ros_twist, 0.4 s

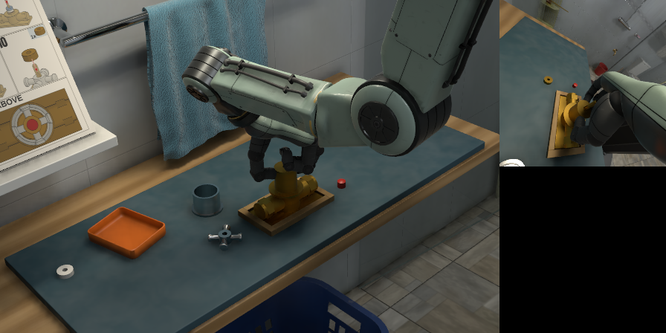R 441 -196 85, 0 0 -100, -70 -72 0, 18, tips 23 29 128, 24 82 130, 8 52 82, -13 48 73. Camera -98 792 814, 45 -72 -53, -87 -50 -6

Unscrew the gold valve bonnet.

twist: {linear: {x: -0.002, y: -0.002, z: -0.001}, angular: {x: 0.01, y: 0.01, z: 0.94}}
gripper: {position: 0.004}
thumb: {thumb_x: 0.000, thumb_y: 0.003, thumb_z: -0.004}
index: {index_x: 0.001, index_y: -0.005, index_z: -0.004}
middle: {middle_x: -0.001, middle_y: 0.002, middle_z: -0.011}
ring: {ring_x: 0.000, ring_y: 0.005, ring_z: -0.010}
